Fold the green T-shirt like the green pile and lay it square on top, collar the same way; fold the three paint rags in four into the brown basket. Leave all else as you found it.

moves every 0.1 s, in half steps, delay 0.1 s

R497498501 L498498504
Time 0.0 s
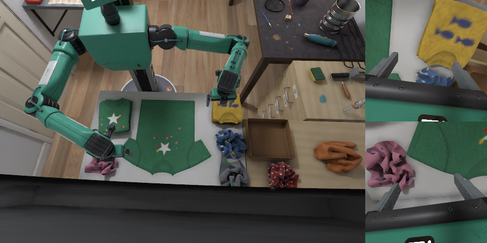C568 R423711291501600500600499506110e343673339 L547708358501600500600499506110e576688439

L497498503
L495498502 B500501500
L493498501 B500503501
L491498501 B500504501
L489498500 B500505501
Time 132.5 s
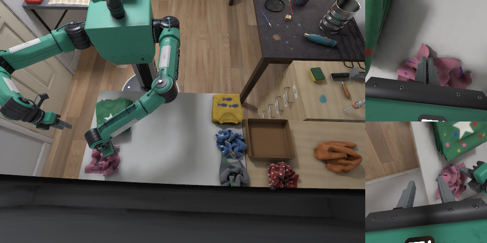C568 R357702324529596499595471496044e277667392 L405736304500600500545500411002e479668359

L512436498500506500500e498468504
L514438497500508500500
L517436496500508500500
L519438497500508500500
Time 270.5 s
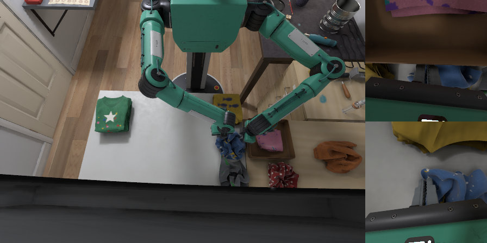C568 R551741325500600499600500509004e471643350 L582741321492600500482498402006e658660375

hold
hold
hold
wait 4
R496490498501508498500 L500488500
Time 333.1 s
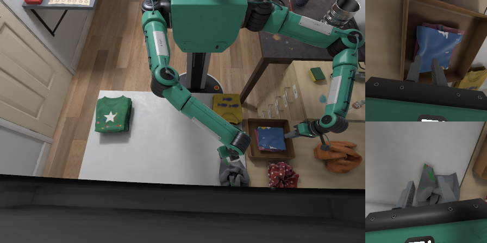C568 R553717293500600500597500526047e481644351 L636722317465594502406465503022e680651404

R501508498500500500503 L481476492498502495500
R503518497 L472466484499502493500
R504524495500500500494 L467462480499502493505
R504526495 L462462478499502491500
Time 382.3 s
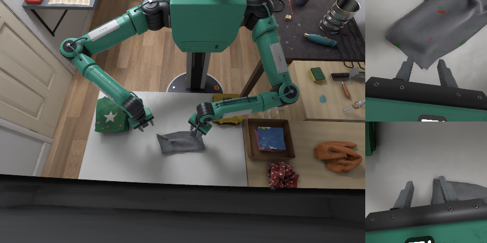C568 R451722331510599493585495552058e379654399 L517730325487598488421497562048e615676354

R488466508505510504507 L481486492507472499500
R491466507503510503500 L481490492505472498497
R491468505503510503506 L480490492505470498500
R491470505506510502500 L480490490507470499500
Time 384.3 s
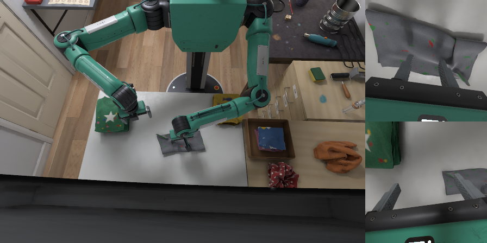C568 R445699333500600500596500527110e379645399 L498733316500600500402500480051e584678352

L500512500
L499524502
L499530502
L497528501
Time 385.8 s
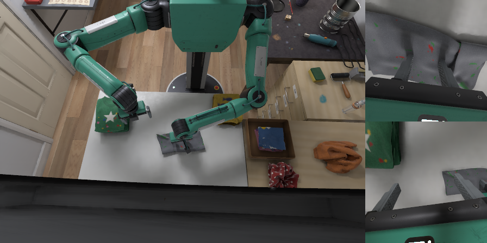C568 R445699333500600500596500527110e378645399 L497741316500600500402500481051e582682354

L501506503
R502498501
hold
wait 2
L502506501502500501490
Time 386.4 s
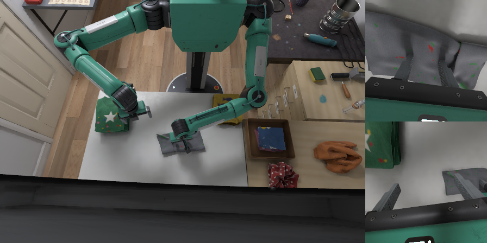C568 R445699333500600500596500527110e379645399 L497741316500600500402500481051e582682354

L502504501502500501490
hold
L503504503499500502503
L503504503499500502493
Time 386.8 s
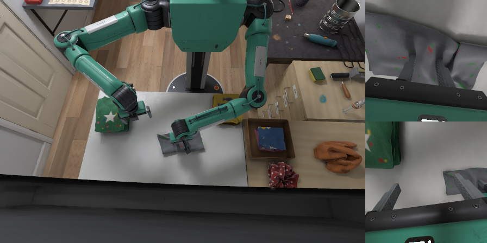C568 R445699333500600500596500527110e379645399 L497741316500600500402500481042e582682354

L503504503500498500490
hold
L501504503500500500503
L501504503500500500493
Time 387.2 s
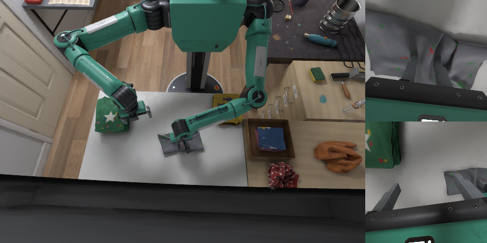C568 R445699333500600500596500527110e379645399 L497741316500600500402500480034e582682354

L501504503500500500490
hold
L504504502500500500503
L504504502500500500494
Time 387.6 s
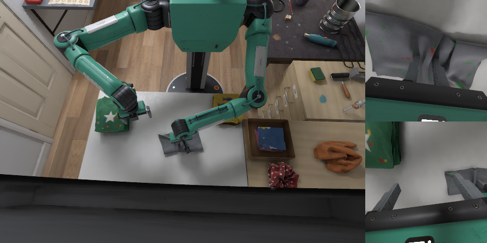C568 R445699333500600500596500527110e379645399 L497741316500600500402500480027e582682354

L503504503500500500490
hold
hold
L501504503500500500492
hold
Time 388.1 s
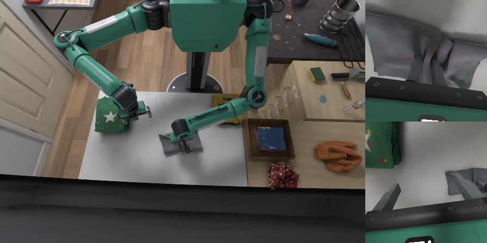C568 R445699333500600500596500527110e379645399 L497741316500600500402500480020e582682354

hold
hold
L504504502500500500495
hold
hold
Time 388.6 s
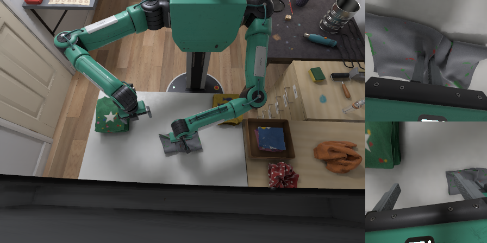C568 R445699333500600500596500527110e379645399 L497741316500600500402500480009e582682354

hold
L503506503500500500495
hold
L504504502
hold
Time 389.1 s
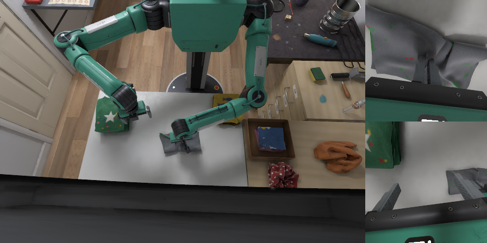C568 R445699333500600500596500527110e379645399 L497741316500600500402500480006e582682354

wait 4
L504488502
L503476503500502500500
L503460503
L504446502500504500500
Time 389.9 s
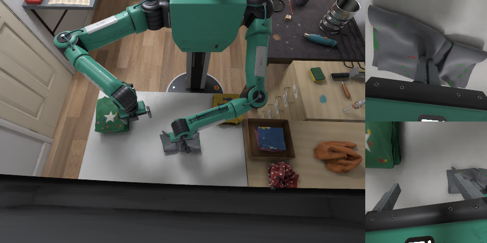C568 R445699333500600500596500527110e379645399 L497739316500600500402500480003e582681353

L504440502
L506442502502504501500
L507442503500504500500
L509440504500506500500
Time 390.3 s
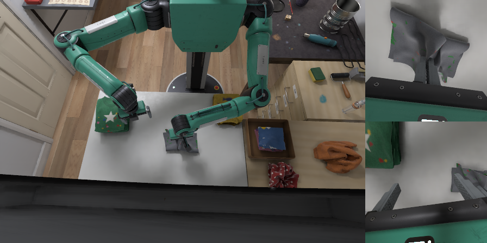C568 R445699333500600500596500527110e379645399 L498728316500600500401500483003e584676351

L513442505500506500500
L513442505500506500500
L517444507500506500500
L519444508500506500500
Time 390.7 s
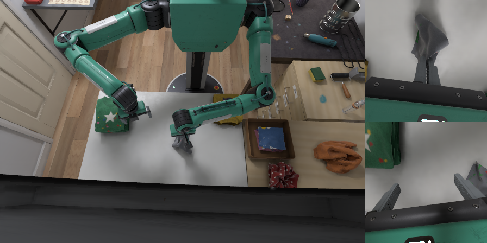C568 R445699333500600500596500527110e379645399 L500715317500600500401500487003e586671350

L527448507500508500500
L534452507500510500500e528472494
L541458506500510500500
L547464506502508501500
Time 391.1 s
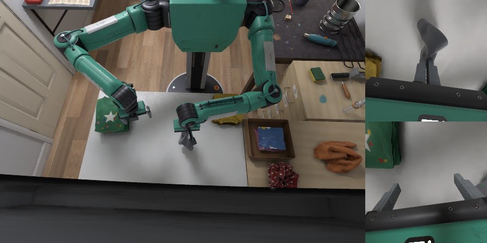C568 R445699333500600500596500527110e379645399 L505704318500600500400500493003e591666349

L552470506502508501500e548478500
L553474507500508500500e552464500
L555478508500508500500e553470502
L553482507500506500500
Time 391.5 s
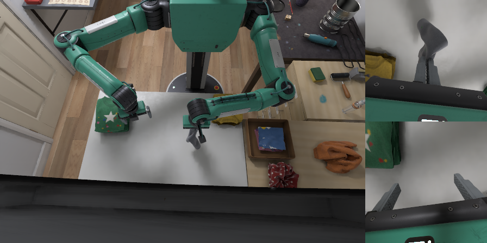C568 R445699333500600500596500527110e378645399 L515698319500600500400500499003e602660348

L543486505500504500500
L531490504500504500500
L518496503
hold
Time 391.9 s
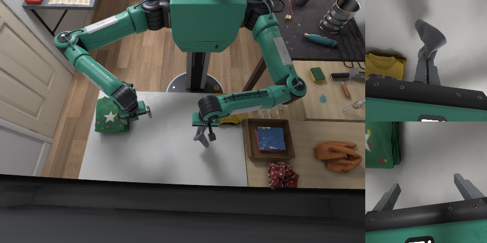C568 R445699333500600500596500527110e378646399 L524695319500600500400500504003e611658350

hold
hold
L501498503
hold
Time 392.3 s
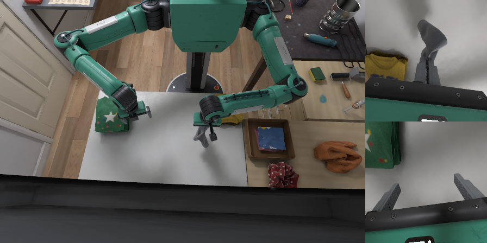C568 R445699333500600500596500527110e378646399 L525695319500600500400500504003e611658350

hold
hold
hold
hold
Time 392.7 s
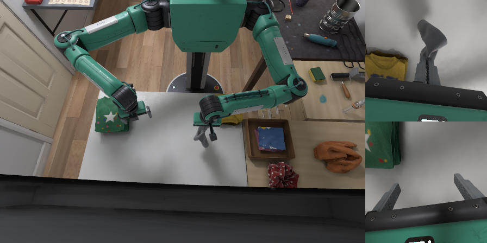C568 R445699333500600500596500527110e378646399 L525695319500600500400500504003e611658350

hold
hold
hold
hold
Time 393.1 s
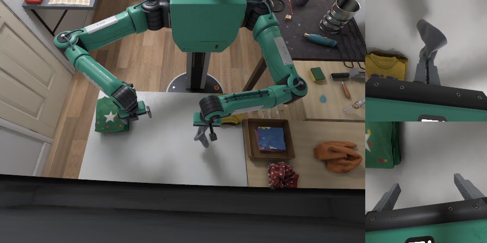C568 R445699333500600500596500527110e378646399 L525695319500600500400500504003e611658350

hold
hold
hold
hold
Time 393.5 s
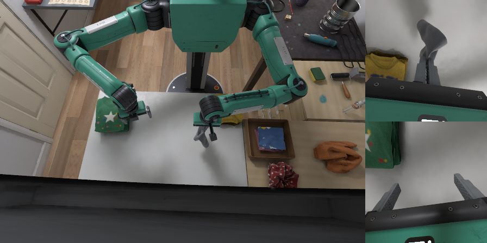C568 R445699333500600500596500527110e378646399 L525695319500600500400500504003e611658350

L514496502
L527494502
L540492503
L546492504
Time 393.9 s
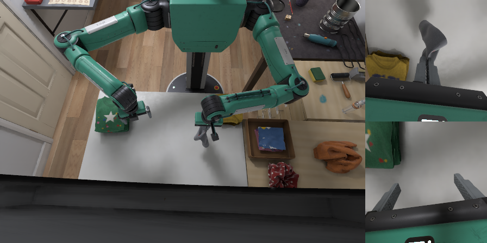C568 R445699333500600500596500527110e378646399 L527695319500600500400500504003e613658350

L551492502
L551492502502500501500
L551492502e544482514
L550492503e548468515
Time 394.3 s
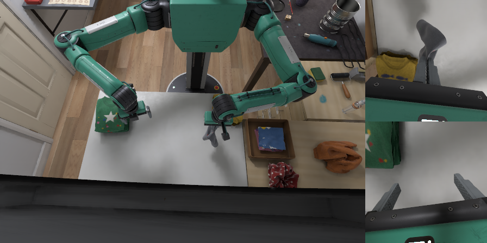C568 R445699333500600500596500527110e378646399 L537693320499600500400499504003e622658353

L550492503e543476516
L551494502
L551496502
L551496502
